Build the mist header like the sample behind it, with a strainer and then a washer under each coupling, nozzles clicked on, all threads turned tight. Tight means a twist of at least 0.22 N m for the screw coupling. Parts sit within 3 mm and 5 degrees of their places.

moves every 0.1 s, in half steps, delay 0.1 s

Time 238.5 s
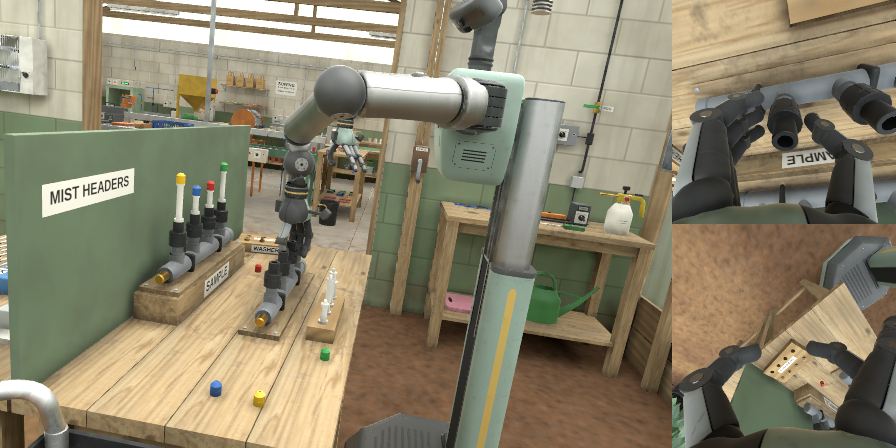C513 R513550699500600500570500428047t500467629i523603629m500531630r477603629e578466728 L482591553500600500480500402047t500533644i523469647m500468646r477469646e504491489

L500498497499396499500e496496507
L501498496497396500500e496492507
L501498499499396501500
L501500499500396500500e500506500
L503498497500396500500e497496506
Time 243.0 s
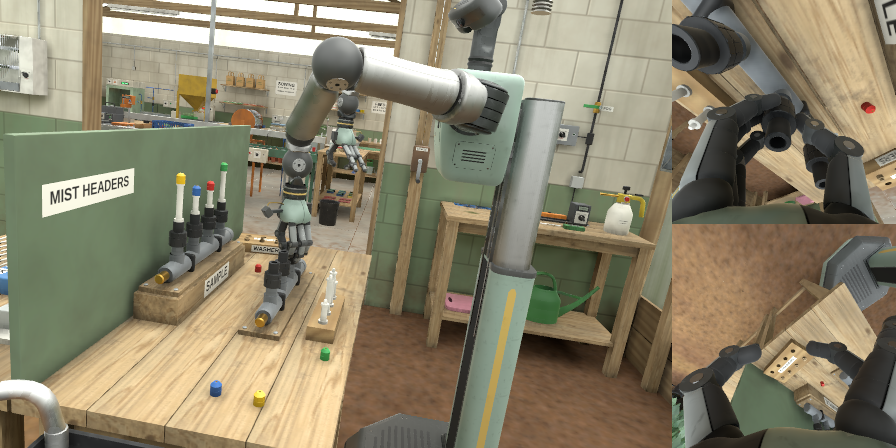C513 R513550699500600500570500428047t500467629i523603629m500531630r477603629e578466728 L482592554500600500451501587031t500520643i523487644m500471647r477489644e501477496

L506498497501604499500e500504497
L506498497500604500500t500471485i500509496
L506498497501604501500e500504500
L504498496503604500500e503520486
L504498496503604500500
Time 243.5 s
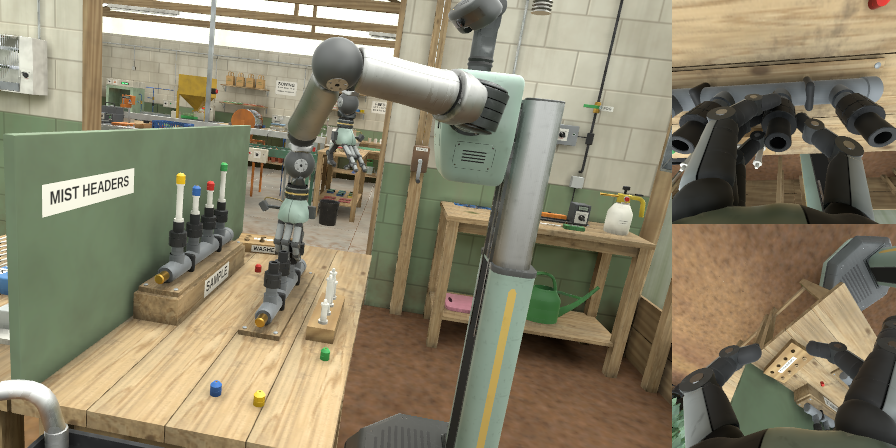C513 R513550699500600500570500428047t500467629i523603629m500531630r477603629e578466728 L483592553501600499544500590031t500520643i523488644m500471647r477489644e501479495

L503498494503604500500t500472486r500506497
L503498494501596499500
L501498496501560499500
L503498497501522499500
hold
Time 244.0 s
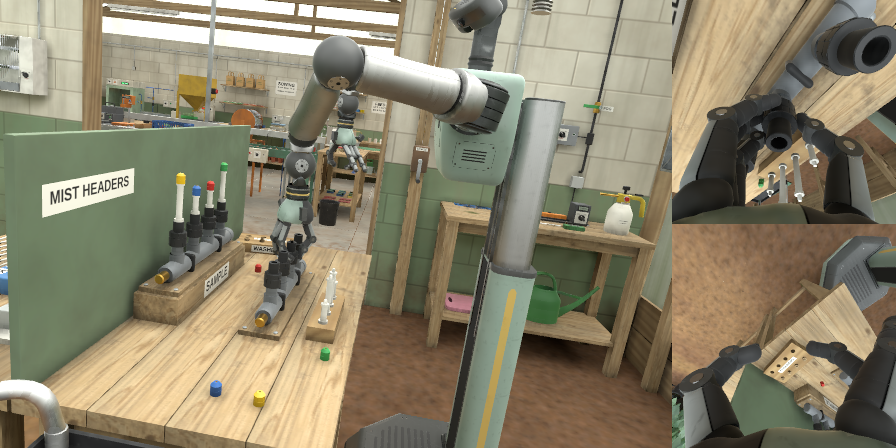C513 R513550699500600500570500428047t500467629i523603629m500531630r477603629e578466728 L483592553500600499590500544031t500520643i523488644m500471647r477489643e501477496

hold
L501498499500500500500
hold
L500498497t500484495i500504499m500517496r500503499
L499498496501496499500t500501500i500501500m500501500r500501500
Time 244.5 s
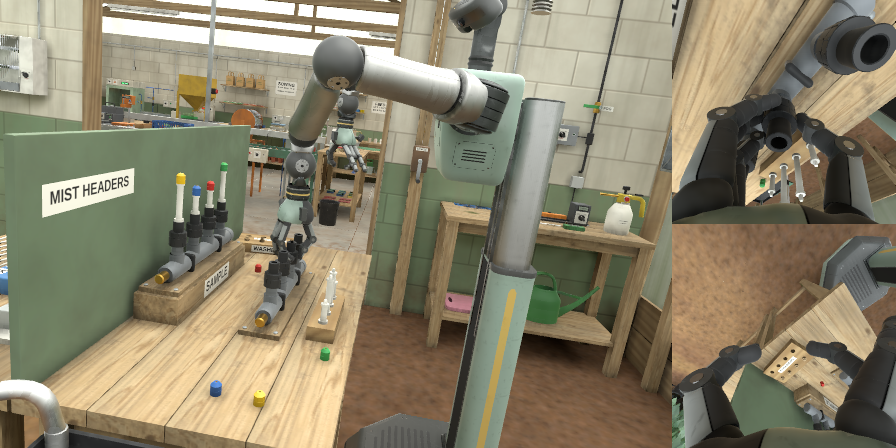C513 R513550699500600500570500428047t500467629i523603629m500531630r477603629e578466728 L483592553500600499590500544032t500521643i523488644m500471647r477489643e501477496

L497498497501494499500i500499500m500499500r500499500
L496500496500492500500
L497500494500490500500t500499499i500498500m500499500r500498500
L496498496500488500500t500499499i500497500m500498500
L496498496500482500500t500503500i500492501m500495500r500492501
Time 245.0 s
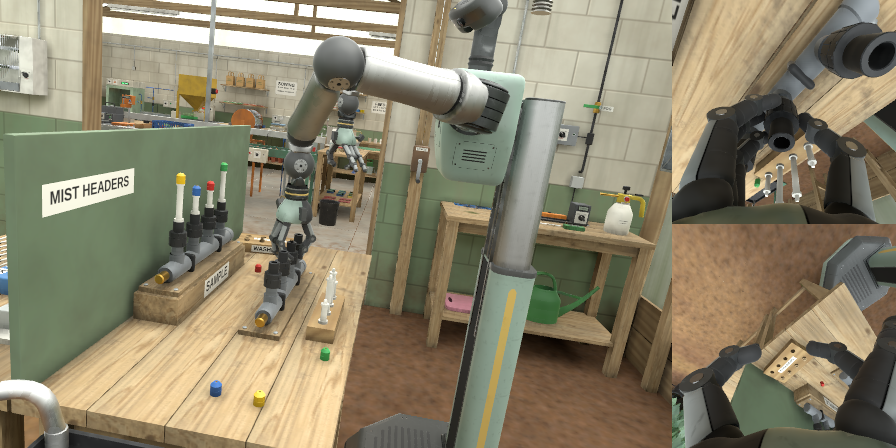C513 R513550699500600500570500428047t500467629i523603629m500531630r477603629e578466728 L483592553501600500586499551037t500525644i523488643m500470647r477488643e501477495

L497498494499470501500t500508500i500481502m500493500r500481502
L499500496499448501500t500509501i500481503m500496500r500479503
L501500499500420500500t500509501i500488502m500499500r500487502
L503498497500402500500t500503501i500496501m500501500r500495501
L503498497499398501500m500502499
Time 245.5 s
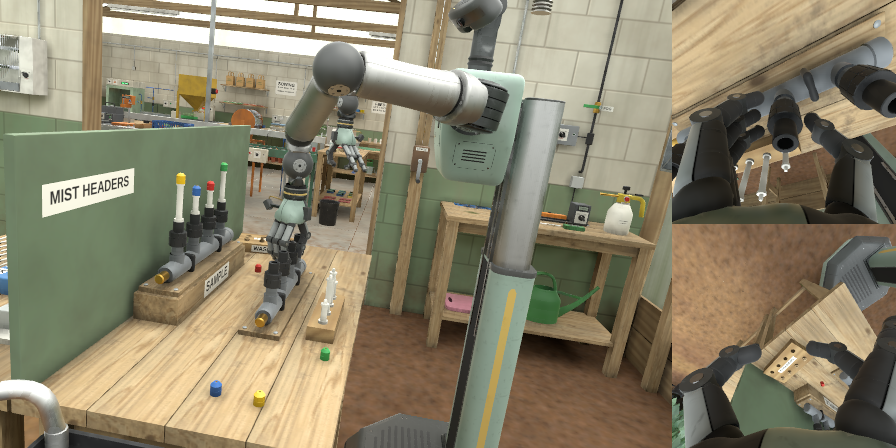C513 R513550699500600500570500428047t500467629i523603629m500531630r477603629e578466728 L482592552501600500544500590052t500534645i523469646m500465647r477469646e502481493

L503498497499396501500t500498500m500503500
L504500499499396501500m500503500e501518496
L503500500499398501500
L503498500499398499500
L501498499500396500500m500501500
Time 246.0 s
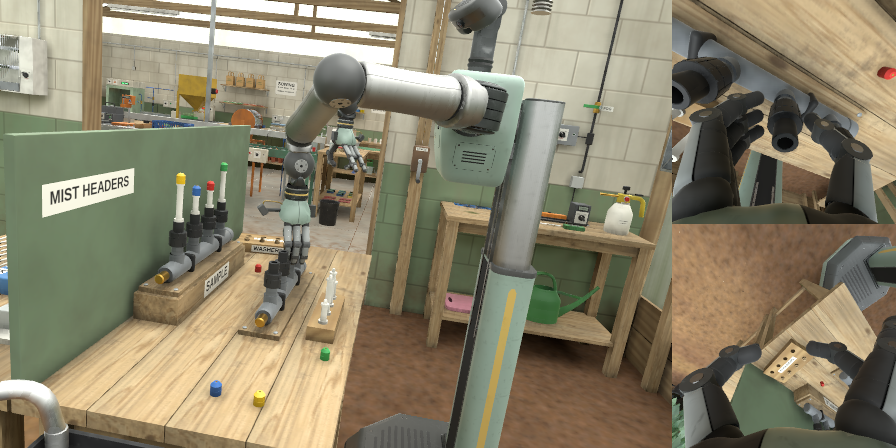C513 R513550699500600500570500428047t500467629i523603629m500531630r477603629e578467728 L482592552501600500450501587047t500533645i523469646m500468647r477469646e503486491

L501500499499398501500e499514499
L503500500500396500500
L503498500500396500500
L501498499499396499500
L500498500497398500500e499514504
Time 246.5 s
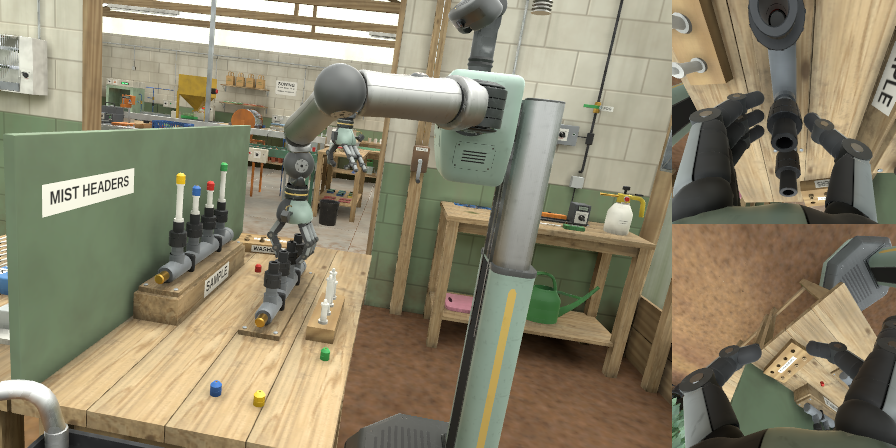C513 R513550698500600500570500428047t500467629i523603629m500531630r477603629e578467728 L482592552501600500400501507046t500533645i523469646m500469647r477469646e504491489

L501500499499398501500
L503498500499396501500e500502500
L504500499500396500500e496492507
L500498500500396500500
L500498500500396500500e499510504
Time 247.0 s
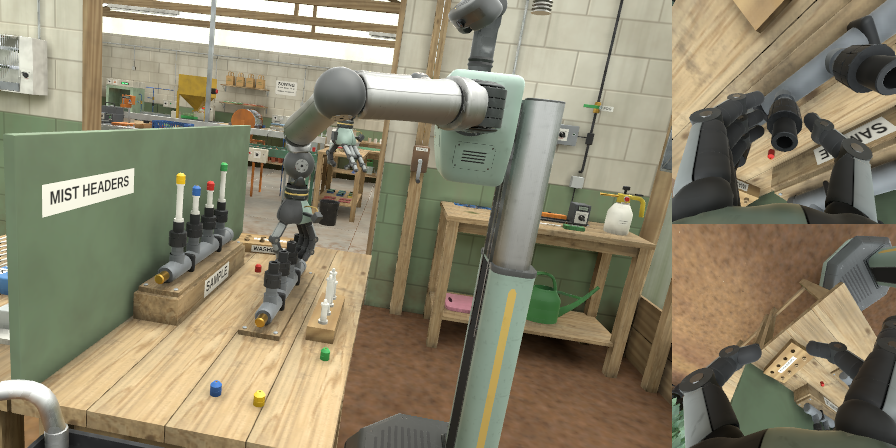C513 R513550699500600500570500428047t500467629i523603629m500531630r477603629e578466728 L482592553500600500438500422046t500533645i523469646m500469647r477469646e504492489

L501500499499396499500e497496506
L501498499499396501500
L500498497499396501500e500504500
L501500499500396500500e500504500
L500498497500396500500e496494507
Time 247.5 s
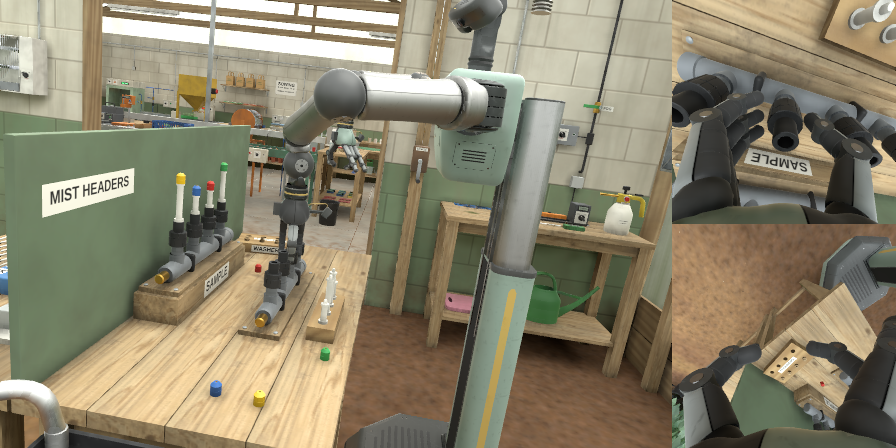C513 R513550699500600500570500428047t500467629i523603629m500531630r477603629e578467728 L482592553500600500530500405046t500533645i523469646m500469647r477469646e504492489

L500498497500396500500
L501498499500396500500
L503500497499398499500e501512499
L500498497497396500500
L501498499499420501500
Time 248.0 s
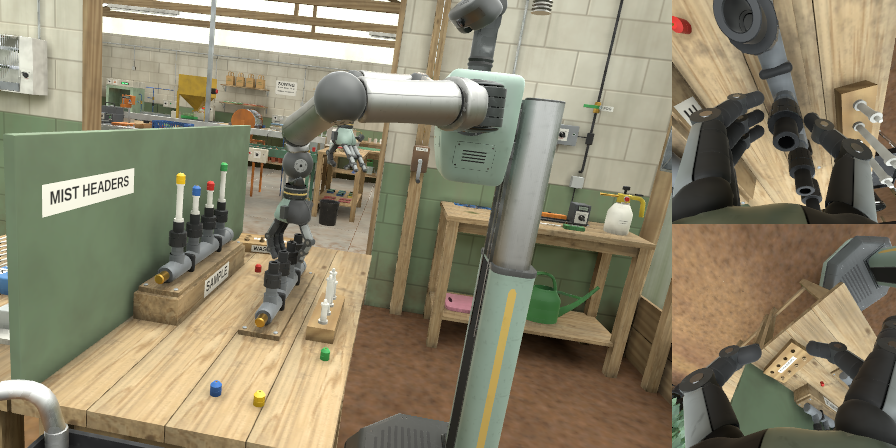C513 R513550698500600500570500428047t500467629i523603629m500531630r477603629e578467728 L482592552501600499596499472046t500533645i523469646m500469647r477469646e504494489

L503500500500462500500
L503500497500490500500
L501498499
hold
L501498499500502500500t500497500i500503500m500504500r500503500
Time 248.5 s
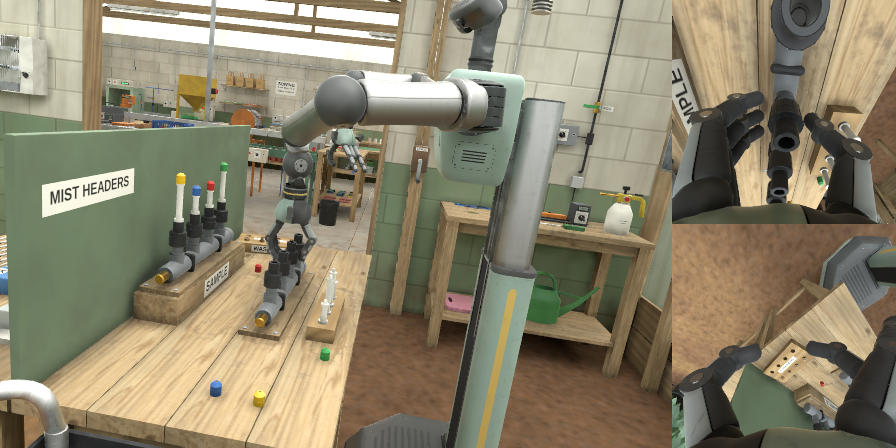C513 R513550698500600500570500428047t500467629i523603629m500531630r477603629e578466728 L482592552501600499599499489046t500533645i523469646m500469647r477469646e504495489

L504498499500506500500t500493500i500507500m500507500r500507500
L506498497501512501500t500490500i500510500m500510500r500510500
L507498496501516501500t500488500i500511500m500511500r500511500
L507500496500522500500t500496499i500501500m500502499r500501500
L507500496500530500500t500484494i500505498m500510497r500505498
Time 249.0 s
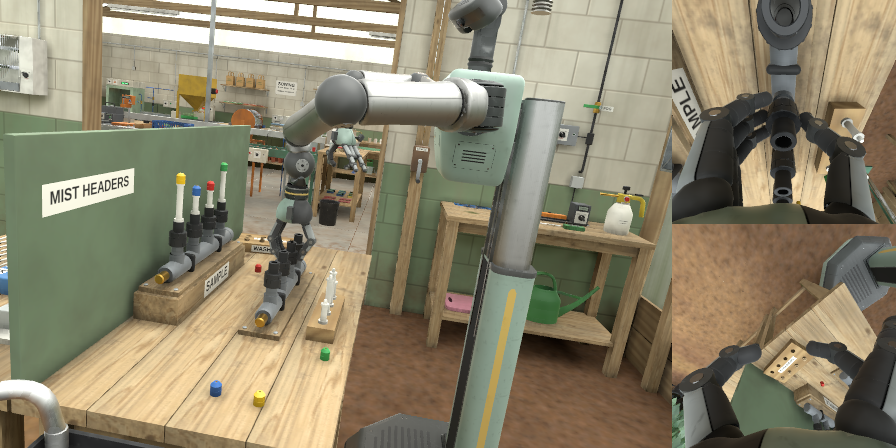C513 R513550699500600500570500428047t500467629i523603629m500531630r477603629e578466728 L483592552500600500597500476033t500525645i523480646m500474648r477479646e505495488

L504500496501550499500t500472486i500511495m500519493r500511495e494476508
L503500494501578499500t500468483i500516494m500524491r500515494e493458510
L500498494500596500500t500471485i500512496m500526491
L499498496500602500500t500469484i500511497m500532489r500512497
L497498497501604499500
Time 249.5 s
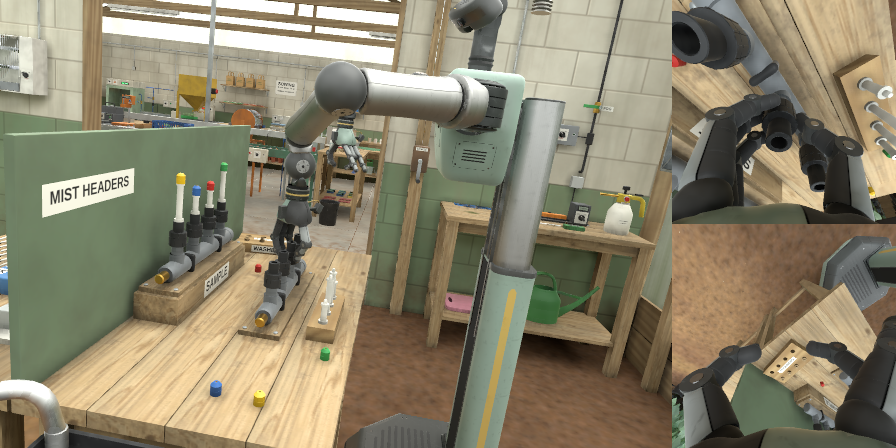C513 R513550699500600500570500428047t500467629i523603629m500531630r477603629e578466728 L483592551500600500557500418030t500520643i523487643m500472647r477486643e504488489

L497498497501604499500
L497498497500604500500r500510496
L499498499500604500500
L497498500500604500500
L497498500500604500500e493478515
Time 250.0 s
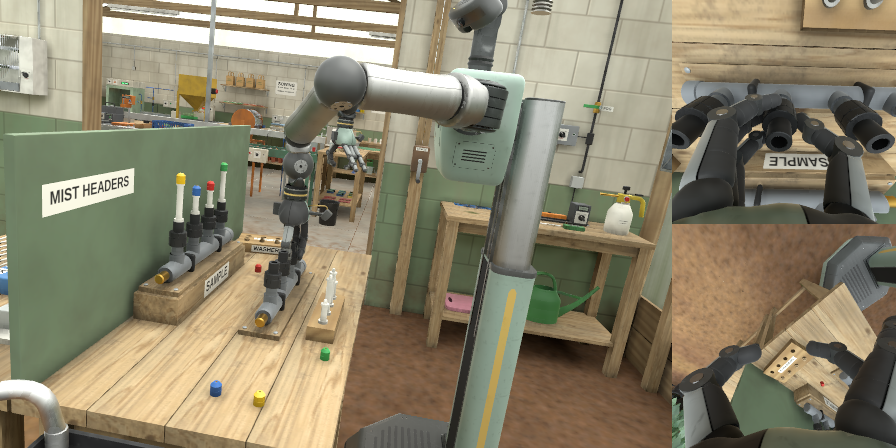C513 R513550699500600500570500428047t500467629i523603629m500531630r477603629e578466728 L482592551501600500464500407030t500520643i523488644m500472647r477487644e503486490

L499498501500604500500
L499498501500604500500
L500498500500604500500
L501498501501604501500e494478520
L501498501503602500500
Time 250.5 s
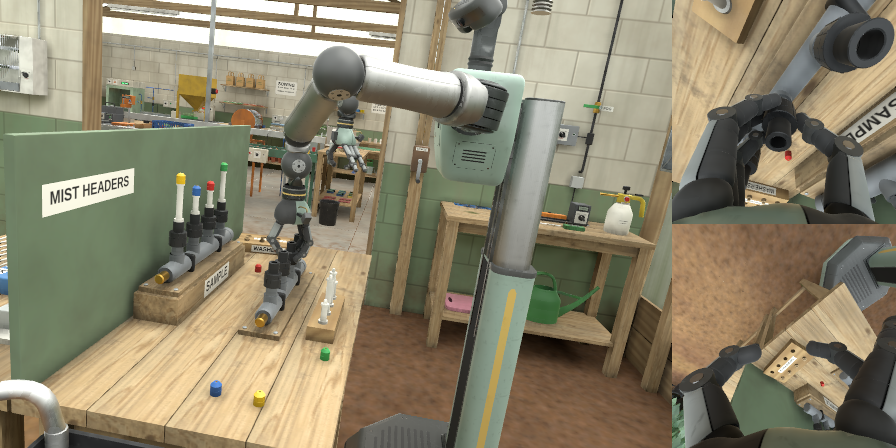C513 R513550699500600500570500428047t500467629i523603629m500531630r477603629e578466728 L481593552501600500403501477030t500520643i523488644m500472647r477487644e502480494

L503498503501606499500
L504498501501604501500
L504498501501604501500
L504498501501604501500i500510496m500533488e499506501
L506498500501608501500
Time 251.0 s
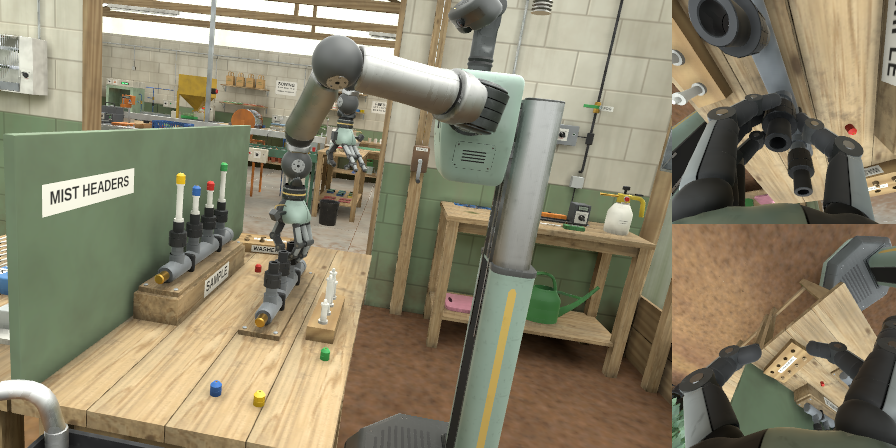C513 R513550699500600500570500428047t500467629i523603629m500531630r477603629e578466728 L481593553501600500425501567030t500520643i523488644m500472647r477490643e501477497

L507498499503608500500m500534487r500506498e500502500
L506498497501608499500e499504501
L504498496503608500500t500470485i500514494r500497501
L504500496503608500500i500517493m500535486r500491504e500502500
L503500494501608501500t500471485r500488505e503518486
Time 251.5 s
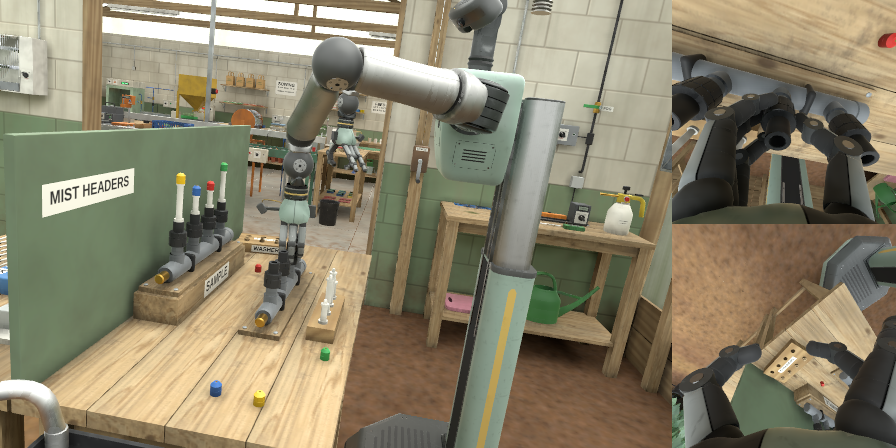C513 R513550699500600500570500428047t500467629i523603629m500531630r477603629e578466728 L483592554501600500513500599030t500518643i523484645m500471648r477501638e501477497

L504500493501610501500t500471485i500518492m500538485r500487507
L503500492503610500500t500472486r500485507
L500500494503610500500
L500500494501584499500
L500500494501544499500t500473487i500516493m500533488r500485506
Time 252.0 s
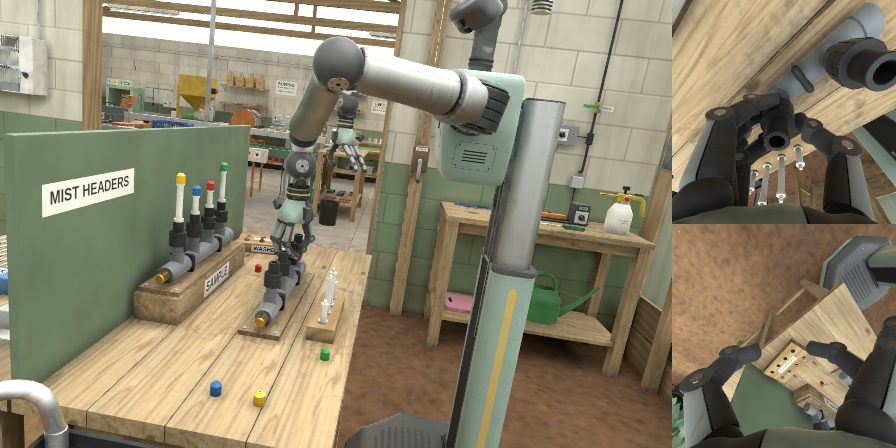C513 R513550699500600500570500428047t500467629i523603629m500531630r477603629e578466728 L484592553501600499586500551031t500519643i523484645m500470648r477500640e501477497

Lt500474488m500537486r500483507
Lt500475488r500482507
Lt500476489m500536486r500481508
Lt500483493i500505498m500531491r500480508
Lt500496502i500490505m500516498r500464512
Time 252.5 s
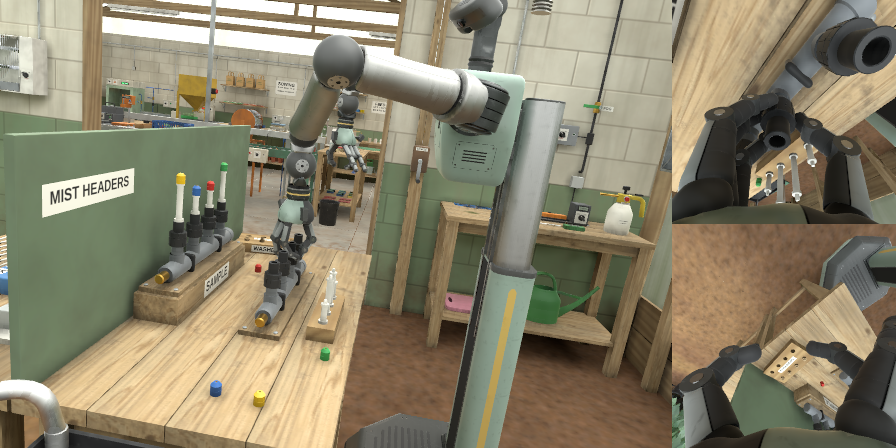C513 R513550699500600500570500428047t500467629i523603629m500531630r477603629e578466728 L484592553501600499588500547031t500519643i523484645m500470648r477500639e501476497

Lt500524508i500457506m500488504r500424506
Lt500547504i500422489m500463500r500411498
Lt500547501i500427481m500464499r500432485
Lt500540495m500471496r500467486
Lt500522495i500481487m500483496r500486491
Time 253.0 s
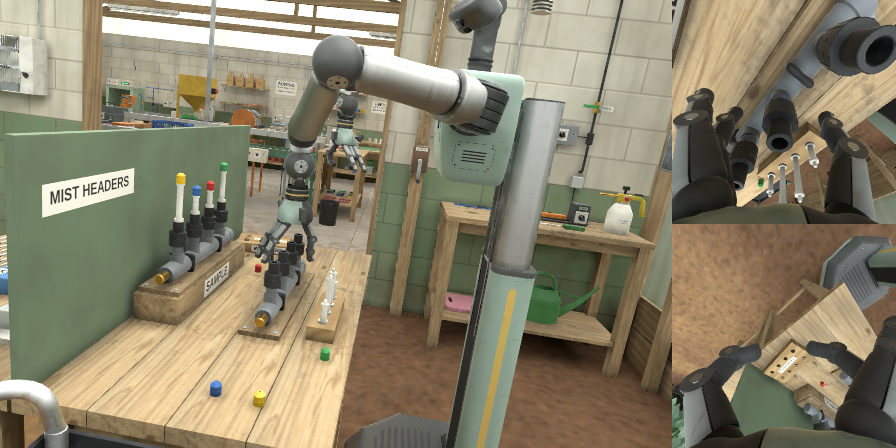C513 R512550699500600500570500428047t500467629i523603629m500531630r477603629e578467728 L483593553501600499589499545109t500563649i523405635m500436649r477410639e501476497

Lt500512496r500488491
L501498499t500507497i500497497r500490492
L500486497t500500498m500503499
L500462497t500496499m500508500
L501442499501498501500t500492500i500497497m500510500
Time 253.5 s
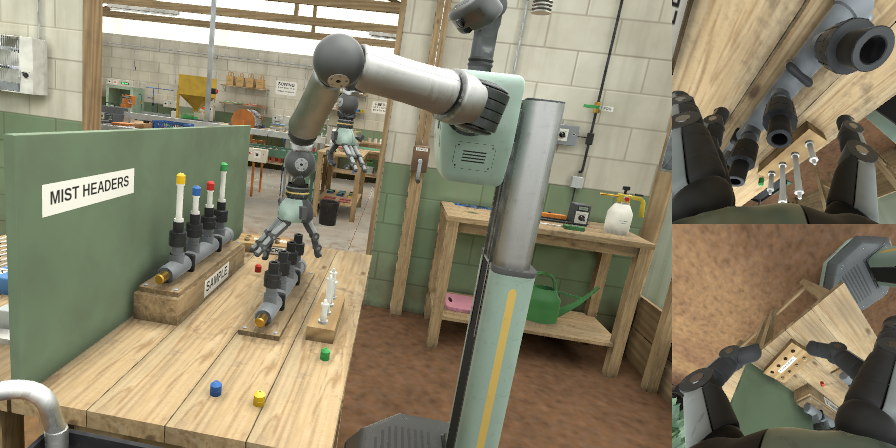C513 R513550699500600500570500428047t500467629i523603629m500531630r477603629e578467728 L483589553501600500589499545123t500572645i523401632m500431647r477398629e502474495

L501434499500492500500t500490500m500510500
L510442490499470501500t500490500m500510500
L523462475499436501500t500492499m500510499
L533478459499414501500t500493499m500510499
L541488448497406500500t500494500m500511500
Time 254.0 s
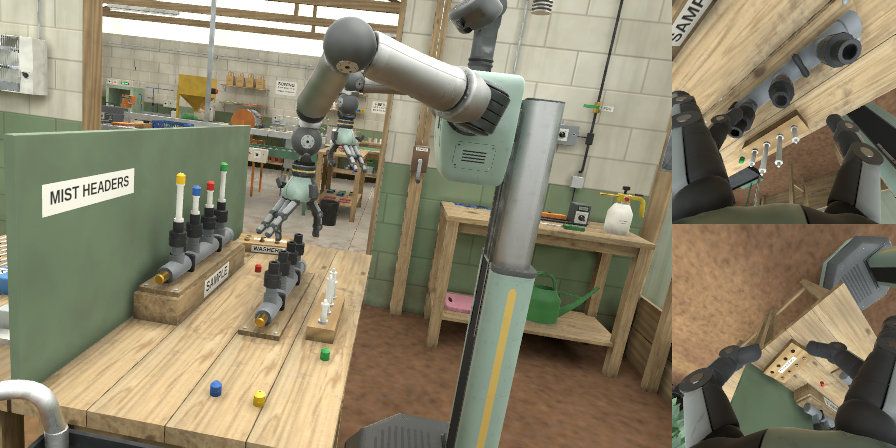C513 R513550699500600500570500428047t500467629i523603629m500531630r477603629e578467728 L487576548500600499563501578095t500559645i523401632m500447647r477397629e507469487

L547496442497406500500t500493500m500511500e530508448
L551500441497406500500t500492500m500511500
L551502438497404500500t500491500m500512500
L551506441497404500500t500491500m500512500
L551510441497404500500t500491500m500505500e544518448
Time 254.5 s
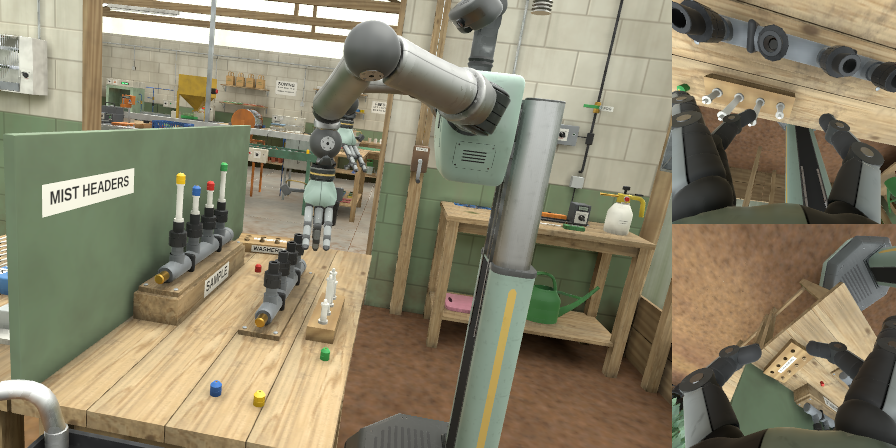C513 R513550698500600500570500428047t500467629i523603629m500531630r477603629e578466728 L500577533501600498479502598069t500549645i523401632m500463647r477397629e518473471

L550512442497404500500t500491500m500505500e546518452
L543512449497408500500t500491500m500503500e544520457
L534516458499412499500t500491500e540520464
L523514472499434499500t500499500m500501500e526516478
L513506487499470499500t500491499i500498498m500516497r500502502
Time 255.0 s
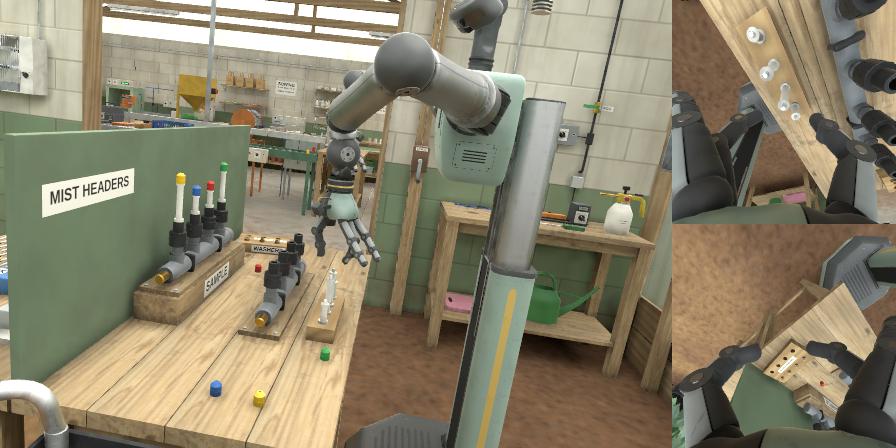C513 R513550698500600500570500428047t500467629i523603629m500531630r477603629e578466728 L511581520503600498415504553053t500538645i523401632m500468647r477397629e530478459

Lt500499500i500496497m500501500r500499500
L501500501500500500500t500495499
Lt500498500
L500510503t500496500m500504500
L498532510t500494500m500505500
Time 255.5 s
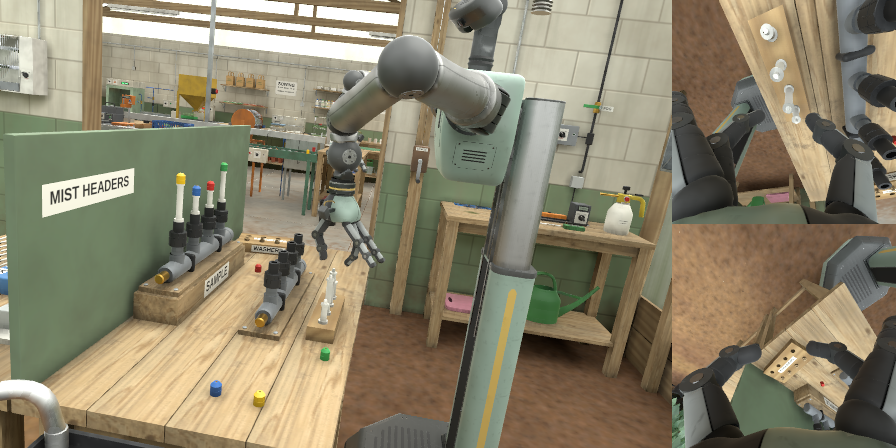C513 R513550698500600500570500428047t500467629i523603629m500531630r477603629e578466728 L511582521504600498414504550046t500534645i523398629m500470647r477398630e529479459

L500554511500500503500t500491500r500499499
L500570506t500495500m500505500e480546514
L501574501t500495500r500499499e484550510
Re494500500 L503568500t500498500m500501500e490550507
L501554499t500490498i500502502m500513496r500501500e496540504
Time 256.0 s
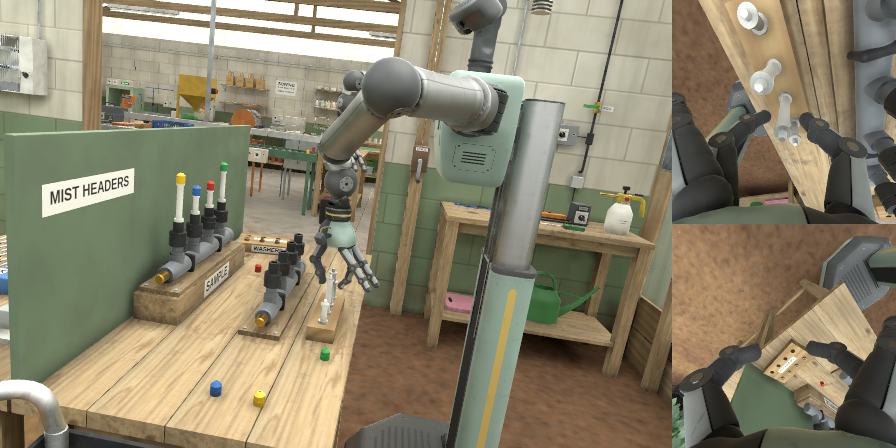C513 R512550698500600500570500428047t500467629i523603629m500531630r477603629e578467728 L510600522503600498414504550031t500526645i523397629m500477646r477399630e524490463

L503540500t500499500i500500499m500501500r500499499e496528504
L501520501t500497499i500501500m500504499
Lt500501501i500499499m500495502r500497498
L501500499i500496496r500496496
Li500496496r500497498
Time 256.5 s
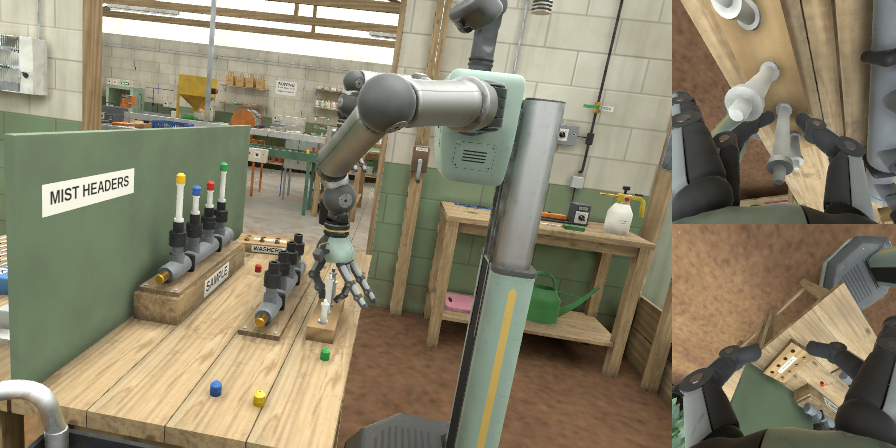C513 R513550698500600500570500428047t500467629i523603629m500531630r477603629e578467728 L510606522502600498414503550026t500523645i523400632m500480646r477399631e524493464

hold
Lt500497500i500498498m500503500
L503498497500498500500t500495500m500505500
L503498497500496500500t500495500m500505500
L503498497500496500500t500495500m500505500
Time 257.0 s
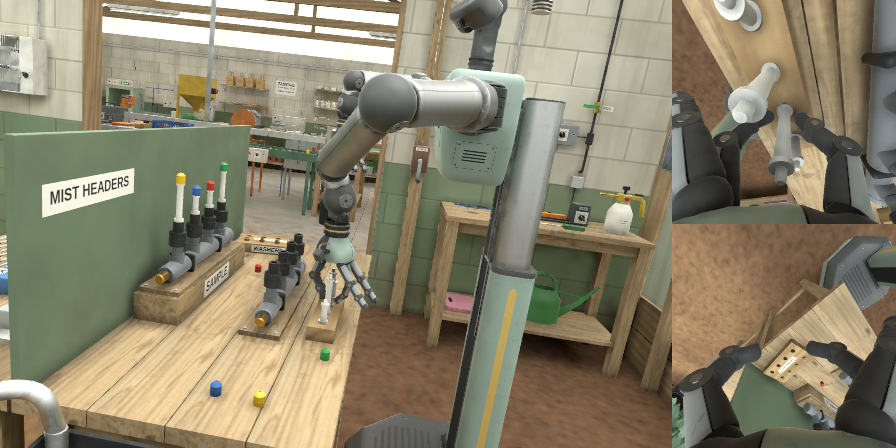C513 R513550698500600500570500428047t500467629i523603629m500531630r477603629e578467728 L511606522503600498413503549020t500520645i523401632m500483647r477398630e524493463

Lt500495500m500504500
L501498499500498500500t500496499m500505498
L501500499500496500500t500499500m500501500
L500500500500496500500t500498499m500503499
L503488500t500493498i500499499m500510497r500501501
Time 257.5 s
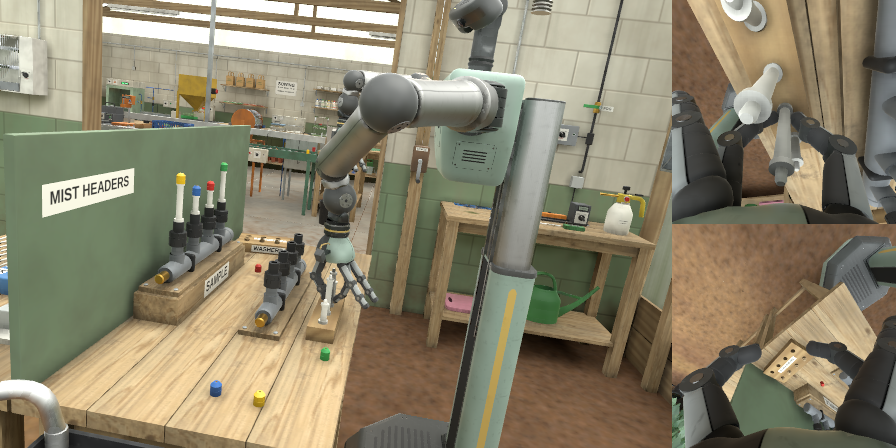C513 R513550698500600500570500428047t500467629i523603629m500531630r477603629e578467728 L511606521503600498411503546012t500516645i523401632m500486646r477398630e524494463

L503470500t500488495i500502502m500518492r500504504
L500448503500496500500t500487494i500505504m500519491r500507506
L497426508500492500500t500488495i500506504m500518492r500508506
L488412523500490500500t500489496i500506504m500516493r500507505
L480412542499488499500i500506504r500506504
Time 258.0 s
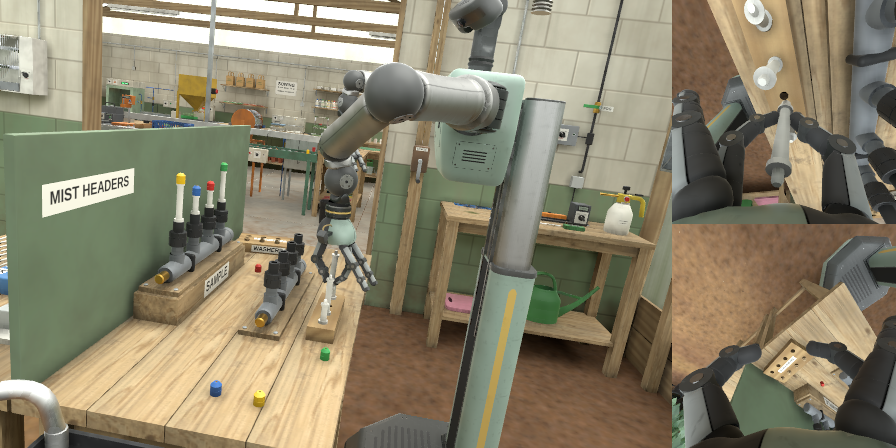C513 R513550698500600500570500428047t500467629i523603629m500531630r477603629e578467728 L509590524503600499409503542008t500514644i523408638m500489646r477407637e526487462

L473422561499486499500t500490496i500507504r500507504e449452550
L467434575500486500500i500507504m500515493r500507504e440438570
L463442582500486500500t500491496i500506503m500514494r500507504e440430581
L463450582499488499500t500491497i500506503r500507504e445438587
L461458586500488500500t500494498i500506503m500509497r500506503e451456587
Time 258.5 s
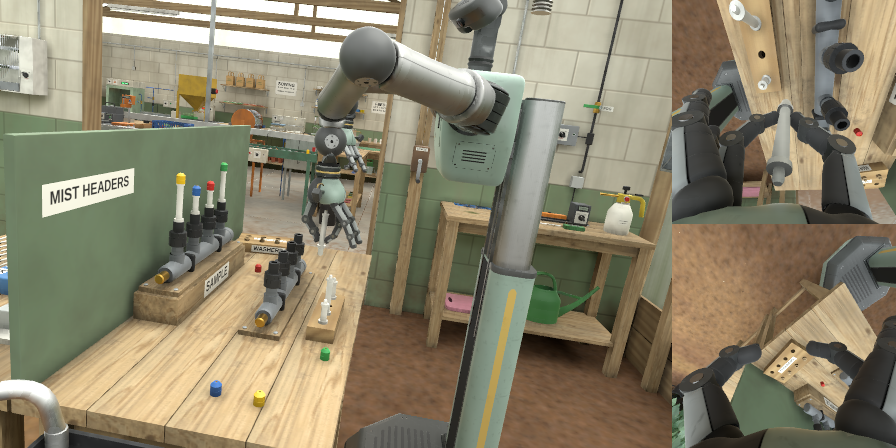C513 R513550699500600500570500428047t500467629i523603629m500531630r477603629e578467728 L499572544503600498405504530008t500514644i523417643m500489646r477416643e511471480

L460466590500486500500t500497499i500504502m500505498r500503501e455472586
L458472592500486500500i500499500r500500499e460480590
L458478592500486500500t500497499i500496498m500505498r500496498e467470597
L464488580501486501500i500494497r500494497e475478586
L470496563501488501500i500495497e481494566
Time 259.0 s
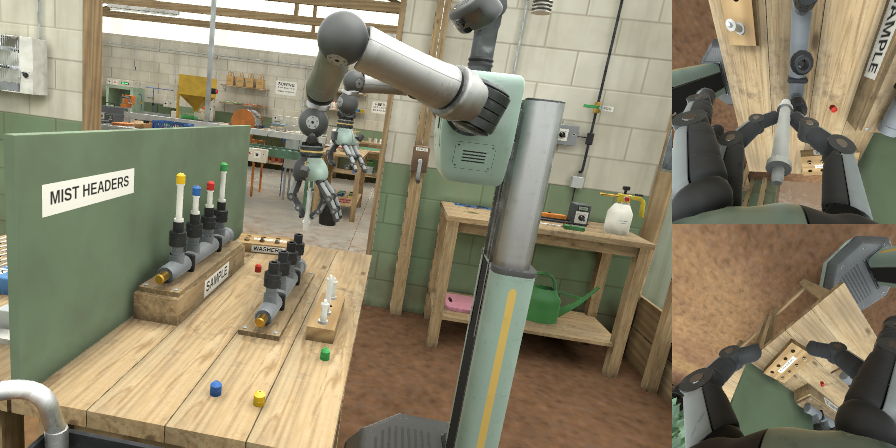C513 R513550699500600500570500428047t500467629i523603629m500531630r477603629e578467728 L488565569504600499401504517009t500515645i523417643m500488646r477416642e501464505

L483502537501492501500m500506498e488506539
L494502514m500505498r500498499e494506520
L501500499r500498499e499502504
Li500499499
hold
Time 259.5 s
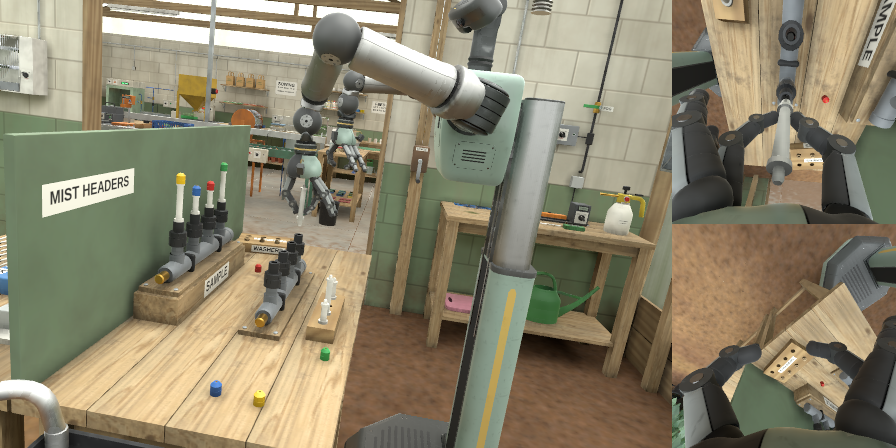C513 R513550698500600500570500428047t500467629i523603629m500531630r477603629e578467728 L485566574503600499401503513010t500515645i523413641m500488646r477413640e500464510

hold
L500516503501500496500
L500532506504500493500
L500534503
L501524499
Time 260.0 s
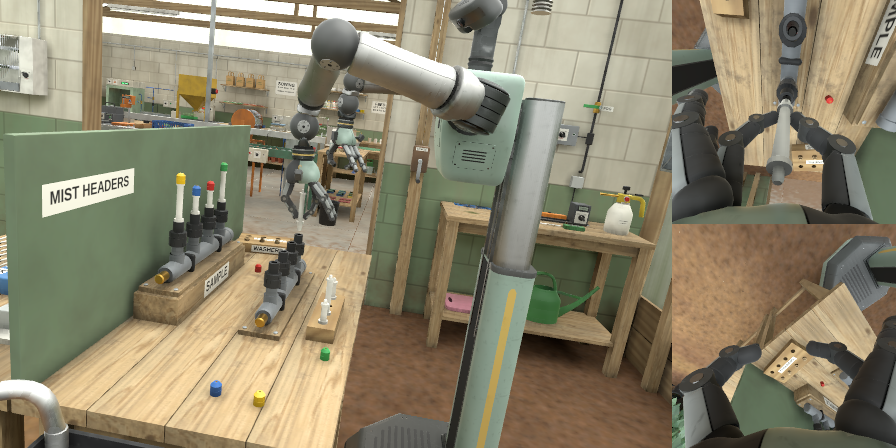C513 R513550699500600500570500428047t500467629i523603629m500531630r477603629e578467728 L485571576506600501401506513010t500515645i523413640m500488646r477413640e498468510

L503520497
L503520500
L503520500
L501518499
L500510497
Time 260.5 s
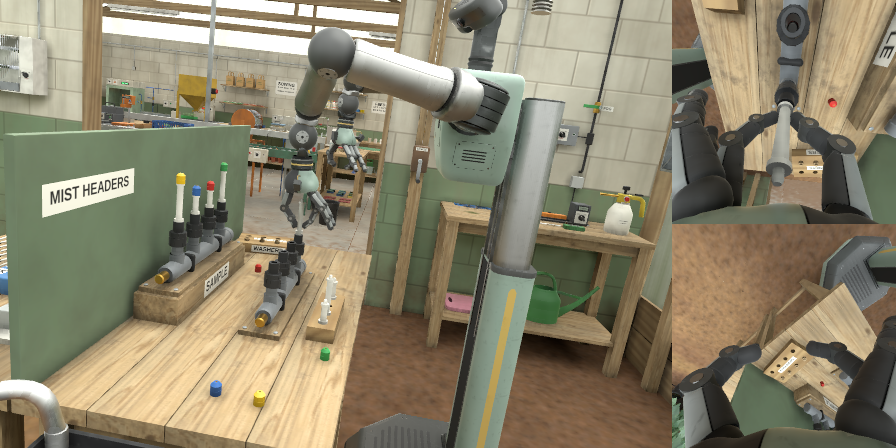C513 R513550699500600500570500428047t500467629i523603629m500531630r477603629e578467728 L485577576506600501401506513010t500515645i523413640m500488646r477413640e497472511

hold
L503500497
Lm500506498
Lm500505498
L503500497500498500500t500499500m500502500
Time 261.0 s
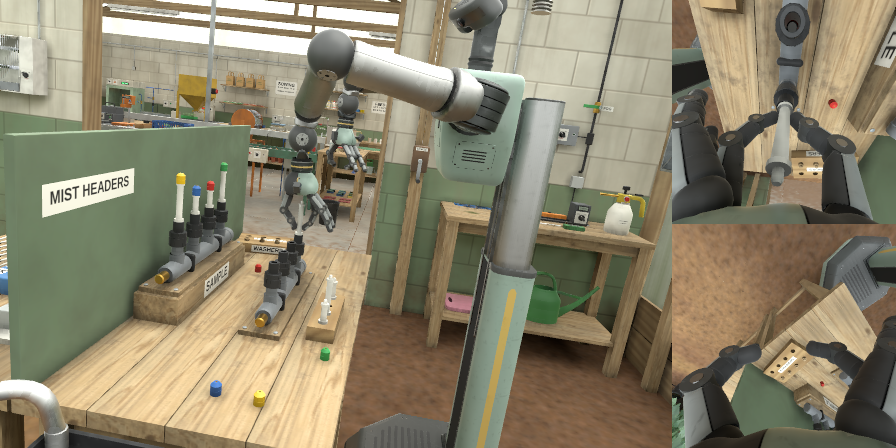C513 R513550699500600500570500428047t500467629i523603629m500531630r477603629e578467728 L485578576506600501401506513010t500515644i523413640m500488646r477413640e497472511

L503500497500496500500t500501500m500499500
hold
L501500499500498500500t500501500m500499500
L501498499500496500500t500502500m500499500
L503494497t500504500m500497500
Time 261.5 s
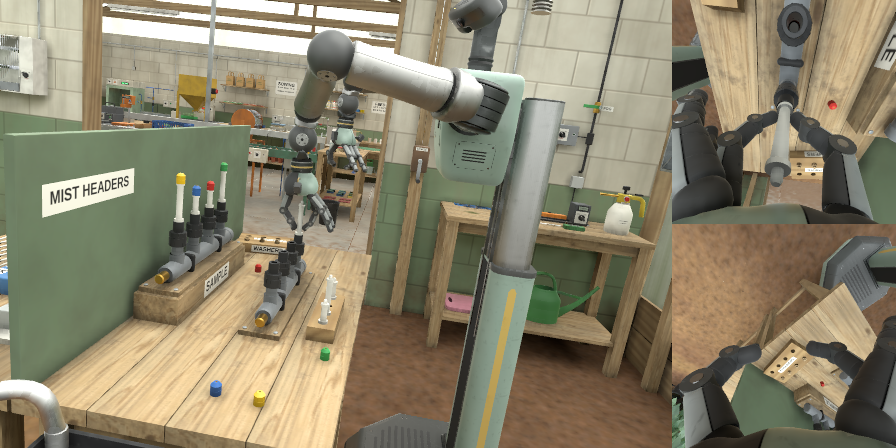C513 R513550699500600500570500428047t500467629i523603629m500531630r477603629e578467728 L485578576506600501401506510013t500516645i523413640m500486646r477413640e497472511

L503472497t500506500i500495497m500493500r500495497
L500444497t500506500i500491494r500490493
L500418497i500488492r500488492e514450492
L501404496500498500500r500490492e518442490
L506412492i500493495e518450487
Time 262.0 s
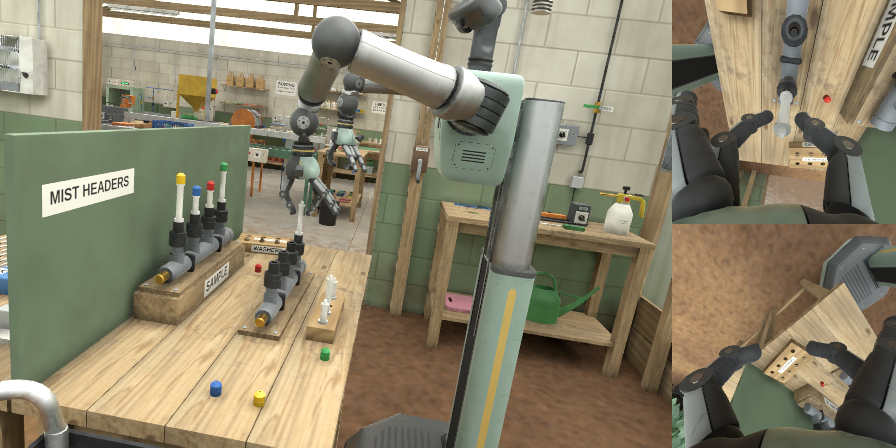C513 R513550699500600500570500428047t500467629i523603629m500531630r477603629e578467728 L485561575506600501401506509026t500523645i523401632m500479646r477402633e500462508

L513434482500496500500r500496497e521452485
L526474458500492500500i500498498e524464468
L540508435499490501500
L549536424500490500500i500498498
L550552423500490500500i500497497
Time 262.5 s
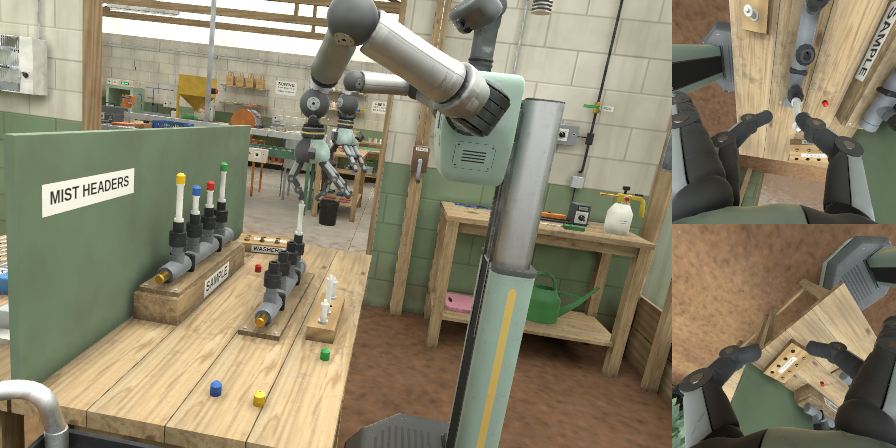C513 R513550699500600500570500428047t500467629i523603629m500531630r477603629e578467728 L493557563505600501400505502026t500523645i523400631m500479646r477398629e507457496

L550560425500490500500
L550566428499490501500
L549568433499492501500
L546572435499492501500
L542574437500490500500
